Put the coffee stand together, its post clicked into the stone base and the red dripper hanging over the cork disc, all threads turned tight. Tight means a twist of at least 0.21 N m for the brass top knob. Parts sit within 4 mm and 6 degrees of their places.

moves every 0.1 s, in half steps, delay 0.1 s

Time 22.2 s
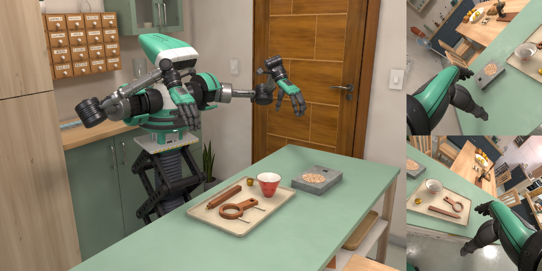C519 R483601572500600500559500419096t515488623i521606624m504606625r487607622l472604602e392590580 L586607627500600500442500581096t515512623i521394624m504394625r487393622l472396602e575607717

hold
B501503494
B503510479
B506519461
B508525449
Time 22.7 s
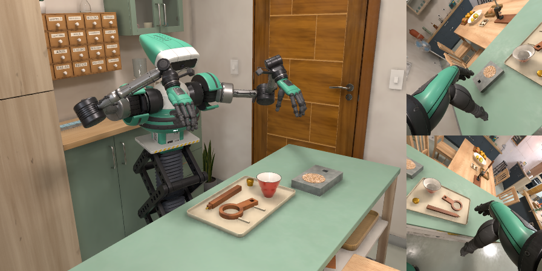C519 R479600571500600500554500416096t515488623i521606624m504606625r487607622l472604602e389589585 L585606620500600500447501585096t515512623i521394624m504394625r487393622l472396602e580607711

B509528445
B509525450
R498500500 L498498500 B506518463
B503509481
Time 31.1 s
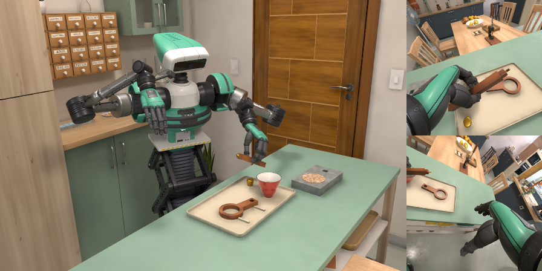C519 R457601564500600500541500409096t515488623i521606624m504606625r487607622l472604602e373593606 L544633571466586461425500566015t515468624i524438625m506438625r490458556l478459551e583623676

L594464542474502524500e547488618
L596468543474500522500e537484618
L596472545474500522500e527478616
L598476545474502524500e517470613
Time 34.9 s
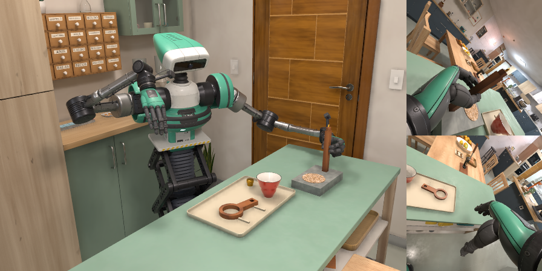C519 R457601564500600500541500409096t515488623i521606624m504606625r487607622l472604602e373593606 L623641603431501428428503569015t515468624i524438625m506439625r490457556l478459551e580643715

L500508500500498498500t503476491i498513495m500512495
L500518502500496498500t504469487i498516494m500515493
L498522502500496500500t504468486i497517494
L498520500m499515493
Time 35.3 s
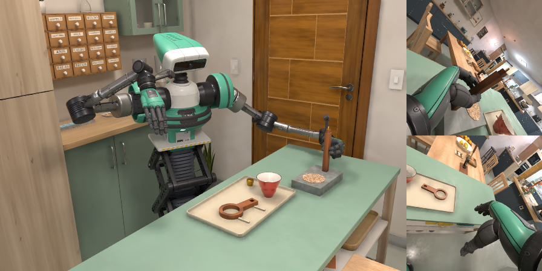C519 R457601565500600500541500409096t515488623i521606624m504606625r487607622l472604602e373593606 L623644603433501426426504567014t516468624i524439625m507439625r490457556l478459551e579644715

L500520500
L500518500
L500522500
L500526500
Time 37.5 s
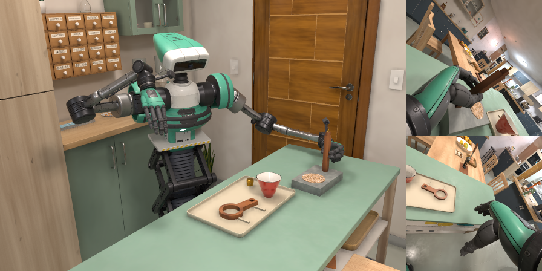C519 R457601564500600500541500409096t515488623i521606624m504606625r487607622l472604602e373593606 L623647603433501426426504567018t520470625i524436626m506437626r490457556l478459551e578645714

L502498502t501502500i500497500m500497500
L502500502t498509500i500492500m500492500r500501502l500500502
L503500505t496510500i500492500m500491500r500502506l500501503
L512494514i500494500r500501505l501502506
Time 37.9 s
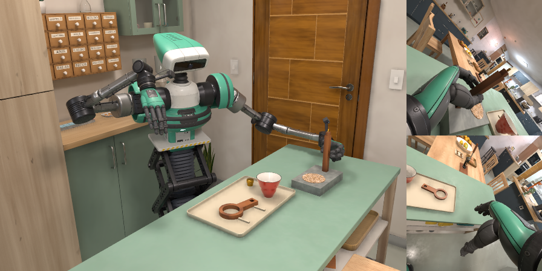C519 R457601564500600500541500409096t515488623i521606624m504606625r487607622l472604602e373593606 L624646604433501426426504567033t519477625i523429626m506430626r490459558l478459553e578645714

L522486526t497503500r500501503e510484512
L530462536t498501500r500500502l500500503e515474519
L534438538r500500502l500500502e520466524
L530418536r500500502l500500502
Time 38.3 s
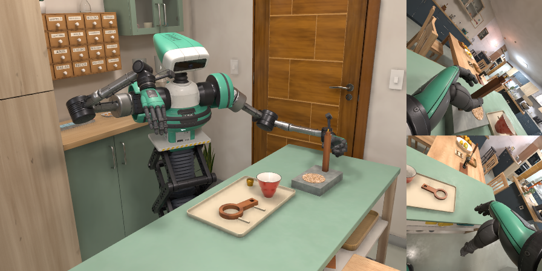C519 R457601565500600500541500409096t515488623i521606624m504606625r487607622l472604602e373593606 L630639610433501426426504567039t516480625i523427626m506427626r490459563l478460557e581640718

L528410529r500500502e516470515
L522410524r500500502
L519418521r500500502l501500501
L515436517
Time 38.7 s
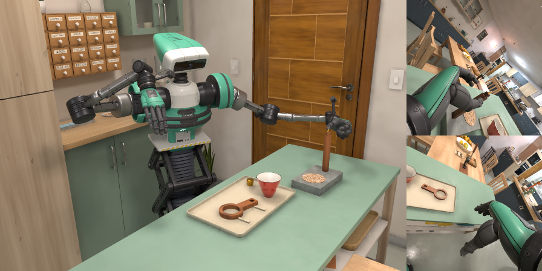C519 R457601564500600500541500409096t515488623i521606624m504606625r487607622l472604602e373593606 L635621616433501426426503567039t516480625i523427626m506427626r490459565l479461559e585633721

L512456514r500501501
L507478507
L504492503
hold
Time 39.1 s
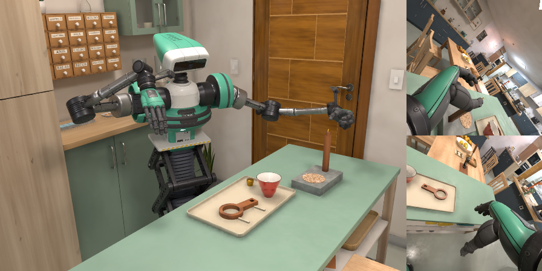C519 R457601565500600500541500409096t515488623i521606624m504606625r487607622l472604602e373593606 L637615618433501426426503567039t516480625i523427626m506427626r490460566l479461560e586631721

L500498500
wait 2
L478492486505500495500t499501500i500498500m500498500
L455482468510502488500
L433470452515502482500e511462520
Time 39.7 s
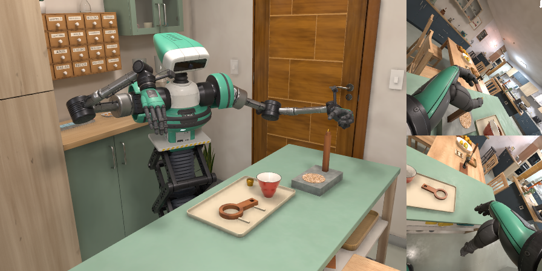C519 R457601565500600500541500409096t515488623i521606624m504606625r487607622l472604602e373593606 L632613614433507426427504568041t515481625i523425626m506425626r490460566l479461560e586629723

L421462442520502479500e517442519
L413462439522502475500e522424512
L410466436522502475500e520426501
L410472436524502476500e518444481
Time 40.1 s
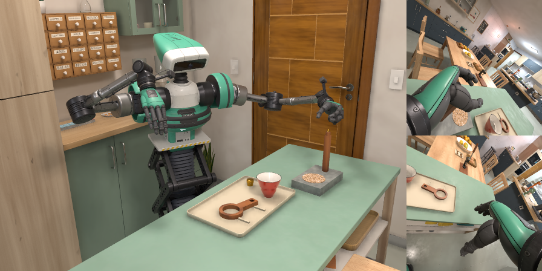C519 R457601565500600500541500409096t515488623i521606624m504606625r487607622l472604602e373593606 L614606602434529431429506570042t515481625i523425626m506425626r490460566l479461560e590615725

L410478436524502476500e513476462
L410484434522502475500e510500441
L408492432522502475500e507512424
L408500432522502475500e503516411
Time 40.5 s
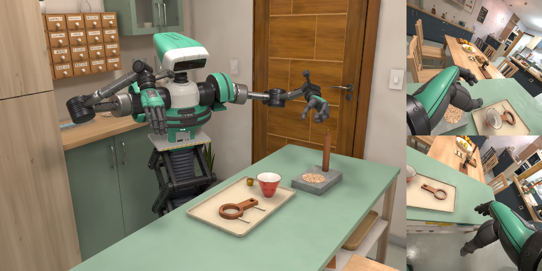C519 R457601565500600500541500409096t515488623i521606624m504606625r487607622l472604602e373592606 L595604588440551439431506573042t515481625i523425626m506425626r490460566l479461560e592614713

L406508431522502475500e498512406
L406516431522502475500
L408522434520502475500
L412532434522502475500
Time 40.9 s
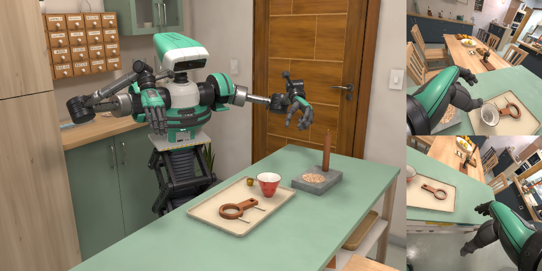C519 R457601564500600500541500409096t515488623i521606624m504606625r487607622l472604602e373592606 L576608574449570450434506575042t515481625i523425626m506425626r490460566l479461560e591616693

L413540437522502475500
L415546439522504475500
L417554439522502475500
L421560442522502475500e454490415
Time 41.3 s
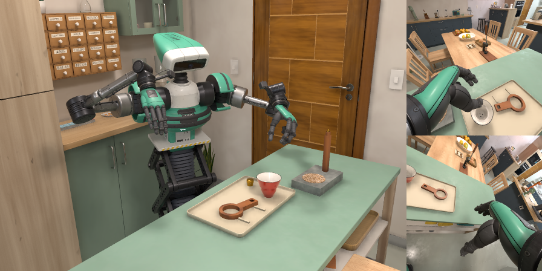C519 R457601564500600500541500409096t515488623i521606624m504606625r487607622l472604602e373592606 L558619561462585464436504577042t515481625i523425626m506425626r490460566l479461560e583616672

L422566444522502475500e449488420
L428570447522504475500
L430574449522504475500
L433580452520502475500
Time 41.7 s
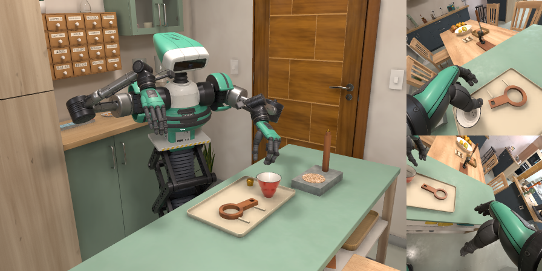C519 R457601565500600500541500409096t515488623i521606624m504606625r487607622l472604602e373592606 L543634550478596480439502579042t515481625i523425626m506425626r490460566l479461560e571614655

L437584455520502475500
L444590460520502475500
L453588466520502477500
L468572476515502484500
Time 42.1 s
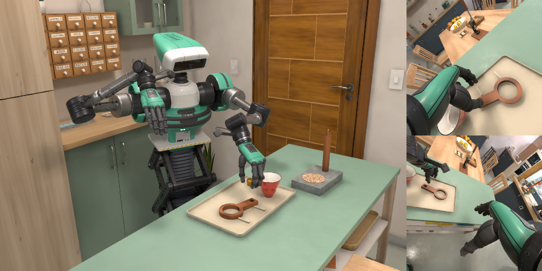C519 R457601564500600500541500409096t515488623i521606624m504606625r487607622l472604602e373592606 L532652542496600496441501580042t515481625i523425626m506425626r490460566l479461560e553614643

L482552487508502491500
L495530495
L500514500
hold
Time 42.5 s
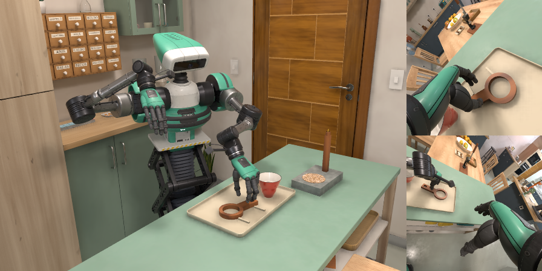C519 R457601565500600500541500409096t515488623i521606624m504606625r487607622l472604602e373592606 L530660540500600500441500581042t515481625i523425626m506425626r490460566l479461560e547616641

hold
hold
L503512507
L506526513e517510509
L506534513e515512509
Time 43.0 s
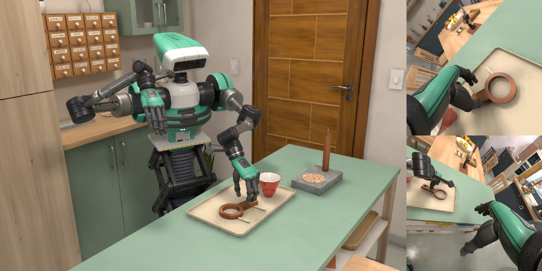C519 R457601564500600500541500409096t515488623i521606624m504606625r487607622l472604602e373592606 L530662541500600499441500581042t515481625i523425626m506425626r490460566l479461560e549617642

L505534509
L499530504
L500522500
L500512500
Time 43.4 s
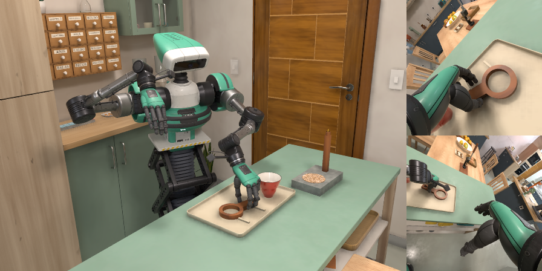C519 R457601564500600500541500409096t515488623i521606624m504606625r487607622l472604602e373592606 L531668542499600499441500581042t515481625i523425626m506425626r490460566l479461560e549620643

hold
hold
Lt500493500i500506500m500506500
hold
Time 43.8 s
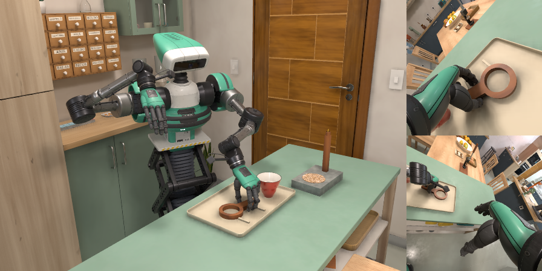C519 R457601565500600500541500409096t515488623i521606624m504606625r487607622l472604602e373592606 L531669542500600499441500581040t515480625i523426626m506425626r490460566l479461560e549620643

Li500506500m500506500
Lt500493500i500506500m500506500
Li500506500m500506500
Lt500496499i500502499m500502499
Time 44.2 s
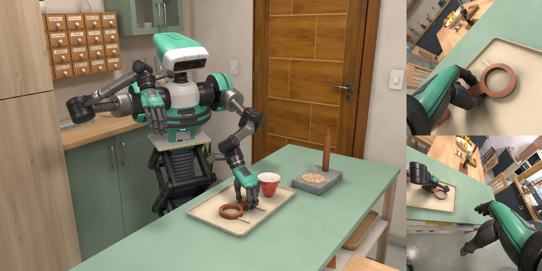C519 R457601565500600500541500409096t515488623i521606624m504606625r487607622l472604602e373592606 L531669542499600499441500581029t515476626i524433626m506432626r490460566l479461560e549620643

Lt501487496i500505498m500505497r500500499l500500499
L500502500t502477493i499509497m500509496r500500497l500500497
Lt503471490i498513496m499512495
Lt503473491r500500497
Lr500500497l501500498
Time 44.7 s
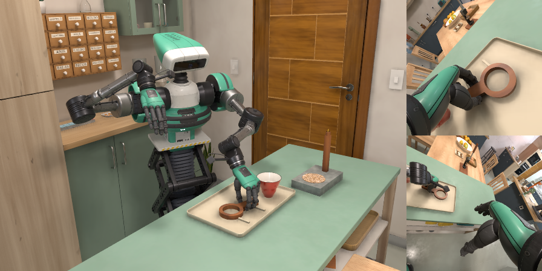C519 R457601565500600500541500409096t515488623i521606624m504606625r487607622l472604602e373592606 L531669542499600499441500581026t515474624i523433625m506432625r490460563l479461557e549620643

Li499514496l501499498
Lr500500497l501499498
Lr500500497l500500498
hold
L500486500r500499497l500500498
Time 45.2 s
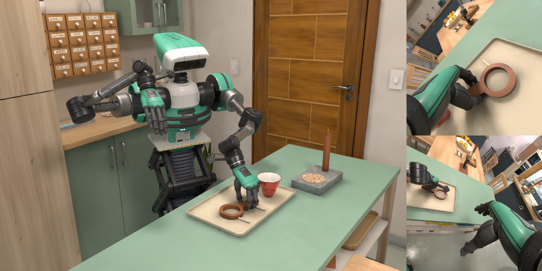C519 R457601565500600500541500409096t515488623i521606624m504606625r487607622l472604602e373592606 L531669542499600499441500581026t515474624i524433625m506432625r490460559l479460554e549620643

L502460500
L509428506
L518404511500496500500t502474491r499499499l500499499
L529396519e532456505
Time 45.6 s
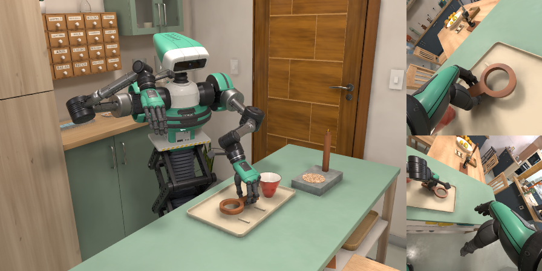C519 R457601564500600500541500409096t515488623i521606624m504606625r487607622l472604602e373592606 L532659543500600499441500581026t515474624i524433625m506432625r491459557l479460552e552615643

L538396525500496500500e539456511
L551404531500494500500r500498499l500499499e544462518
L561410537e547466524
L570416542502496500500
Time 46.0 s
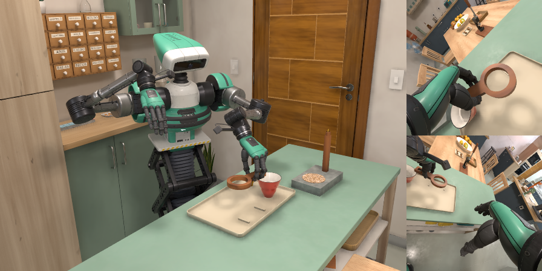C519 R457601564500600500541500409096t515488623i521606624m504606625r487607622l472604602e373593606 L541638549500600499438501578026t515474624i524433625m506432625r490458556l478458551e562607647

L575424547502496500500
L579432550500496500500
L583438551500494500500
L584446553
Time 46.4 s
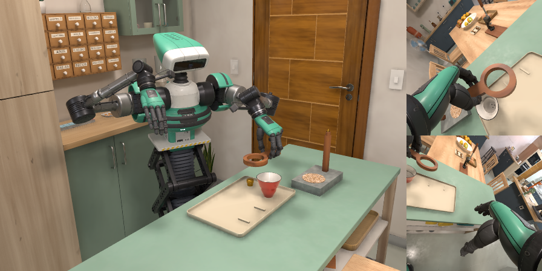C519 R457601564500600500541500409096t515488623i521606624m504606625r487607622l472604602e373592606 L557623559500600499436501577026t515474624i524433625m506432625r490457556l478458551e572603655

L586452553502496500500e545480548
L590458556502494500500
L594462557
L593468559500496500500
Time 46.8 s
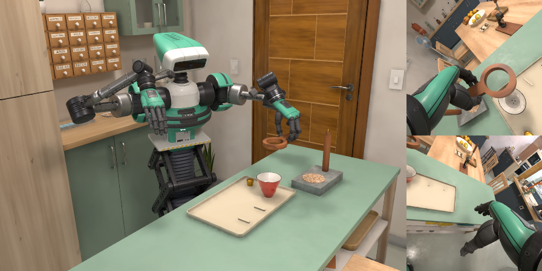C519 R457601564500600500541500409096t515488623i521606624m504606625r487607622l472604602e373592606 L576613570500600499433501574026t515474624i524433625m506432625r490457556l478458551e581600666

L595474559500496500500
L595482559500494500500
L595488559e529494558
L593498559502496500500
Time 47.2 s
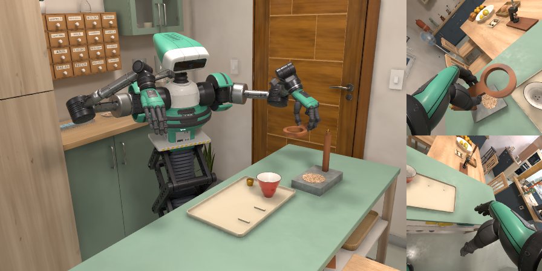C519 R457601564500600500541500409096t515488623i521606624m504606625r487607622l472604602e373593606 L596608582500600499430501572026t515474624i524433625m506432625r490457556l478458551e588600678

L592512558502494500500
L573524545
L548532528
L522528514500498498500
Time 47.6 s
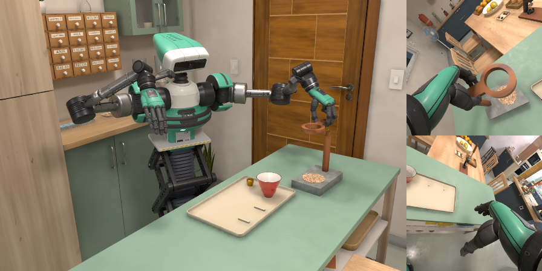C519 R457601565500600500541500409096t515488623i521606624m504606625r487607622l472604602e373593606 L614612593499600500428500570026t515474624i524433625m506432625r490457556l478458551e591602687

L507516505
hold
L500498502
hold
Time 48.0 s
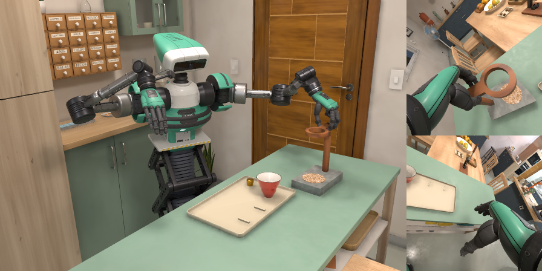C519 R457601564500600500541500409096t515488623i521606624m504606625r487607622l472604602e373593606 L615615594500600500428500569026t515474624i524433625m506432625r490457556l478458551e592602689

hold
L500500500
L500504500498500502500
L499510504495498503500
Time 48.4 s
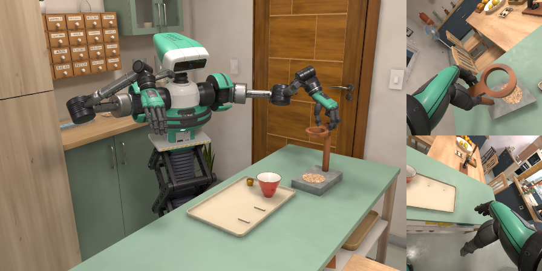C519 R457601565500600500541500409096t515488623i521606624m504606625r487607622l472604602e373593606 L616615594500600500428500569026t515474624i524433625m506432625r490457556l478458551e592603689

L501514506495496503500
L501516504
L500516502
L500516500
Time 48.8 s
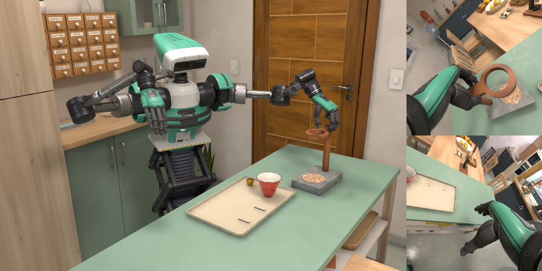C519 R457601565500600500541500409096t515488623i521606624m504606625r487607622l472604602e373593606 L616618595499600497427501568026t515474624i524433625m506432625r490457556l478458551e592604692

L500514500
L500514500
L500516500
L500516500
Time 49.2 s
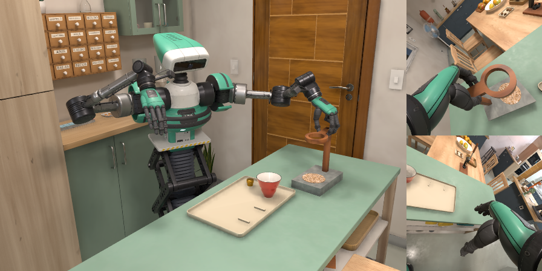C519 R457601564500600500541500409096t515488623i521606624m504606625r487607622l472604602e373593606 L615621595499600497427501568026t515474624i524433625m506432625r490457556l478458551e592605692

L500510502
L500504502498500500500
hold
hold
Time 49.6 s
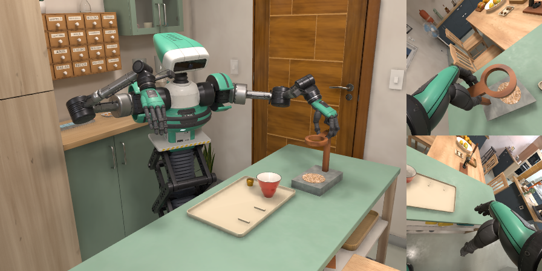C519 R457601564500600500541500409096t515488623i521606624m504606625r487607622l472604602e373593606 L615623595499600497427501568026t515474624i524433625m506432625r490457556l478458551e593606693

Lt502480494i498511497m500509497
L500500500t501493498i499504499m500503499
L500498500t500501500i500499500m500499500
L500496500t500501500m500499500
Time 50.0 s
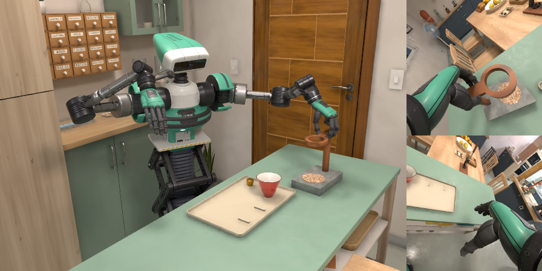C519 R457601564500600500541500409096t515488623i521606624m504606625r487607622l472604602e373593606 L615623595499600497427501568029t515475624i524432625m506431625r490457556l478458551e592606693

Lt500501500i500498500m500498500
L498492502t500502500i500498500m500498500
L494476501t500506500i500494500m500495500r500501501l500501501
L486458500t500505500i500495500m500495500r500501502
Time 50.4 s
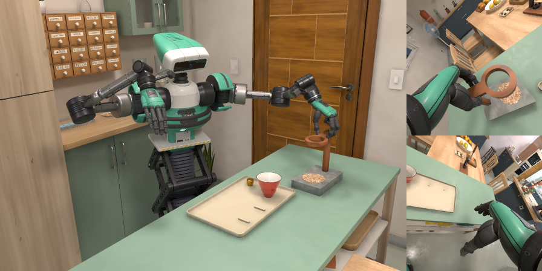C519 R457601565500600500541500409096t515488623i521606624m504606625r487607622l472604602e373593606 L615621595499600497427501568035t515478624i524429626m506428625r490457556l478458551e592605693

L458450497i500497500r500502506l501502505e497482481
L430452494502498500500t500501500m500499500r500501504l500501503e495480479
L408472492m500501500r500502504l501501506
L398496491502498500500r500502503
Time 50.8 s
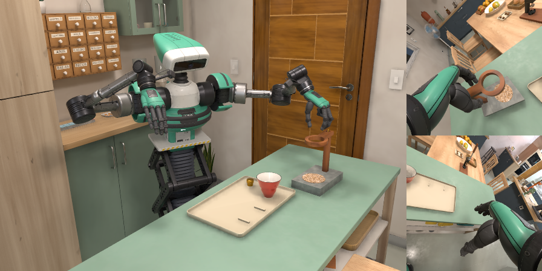C519 R457601565500600500541500409096t515488623i521606624m504606625r487607622l472604602e373592606 L602612594499600497426501567041t515481624i524425626m506425625r490459561l478460555e592602689

L396516490502498500500t500499500r500501503l501501504
L400528491502498500500r500500502l500500502
L402538491502498500500r500500502l500500501
L404544492r500500502e487512467
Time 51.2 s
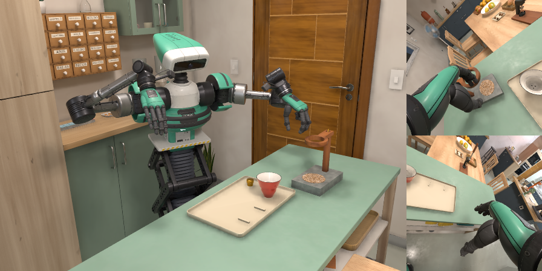C519 R457601564500600500541500409096t515488623i521606624m504606625r487607622l472604602e373593606 L581617592499600498425501566040t515481624i524425626m506426625r490461564l479461559e590605683

L406550492502498500500r500499501e487514469
L410556493r500499501
L414562491502498500500
L420568492
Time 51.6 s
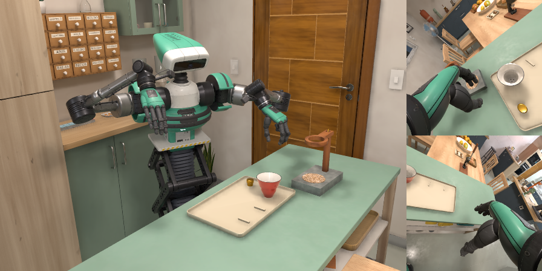C519 R457601565500600500541500409096t515488623i521606624m504606625r487607622l472604602e373592606 L561629590499600499424501565040t515481624i524425626m506426625r490460566l479461559e586609676

L426572493
L432578494500498498500
L444582495e479532478
L456582497502498500500e484530485
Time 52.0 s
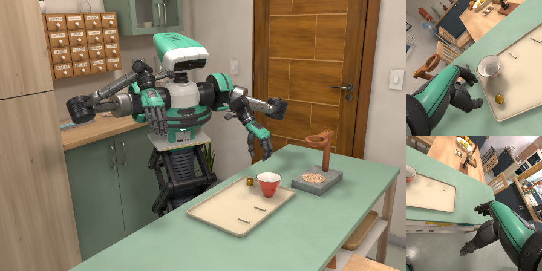C519 R457601564500600500541500409096t515488623i521606624m504606625r487607622l472604602e373592606 L547646589500600499423501564040t515481624i524425626m506426625r490460566l479461559e582617670

L476568498
L488550500
L496526501
hold
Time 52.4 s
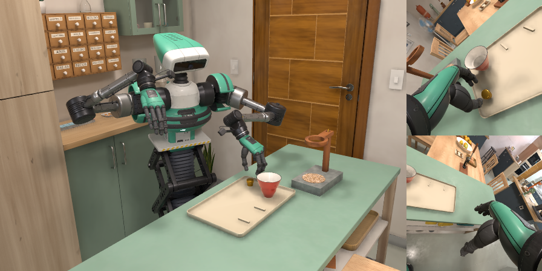C519 R457601564500600500541500409096t515488623i521606624m504606625r487607622l472604602e373593606 L543657589500600500423500563040t515481624i524425626m506426625r490460566l479461559e580621669

L500500500
hold
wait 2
L500514500
L500530500
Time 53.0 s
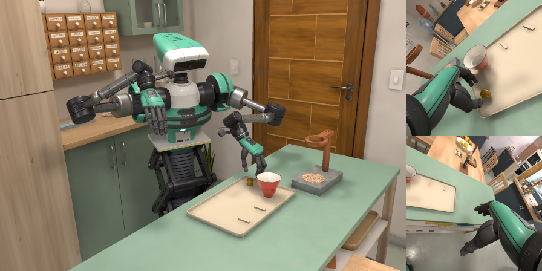C519 R457601564500600500541500409096t515488623i521606624m504606625r487607622l472604602e373593606 L543657589500600500423500563040t515481624i524425626m506426625r490460566l479461559e580622669

L502538500
L502536500
L500530500
L500522500
